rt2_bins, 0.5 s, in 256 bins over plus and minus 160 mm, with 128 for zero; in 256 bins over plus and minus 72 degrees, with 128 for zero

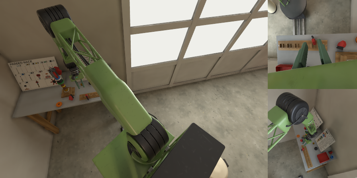R 815 1 166, -47 16 -87, 32 95 0, 31. Base. Camera -7 143 1066, 43 -42 -80, -70 -71 0

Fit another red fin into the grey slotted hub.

0 118 129 83 128 128 132 179 128 128 128
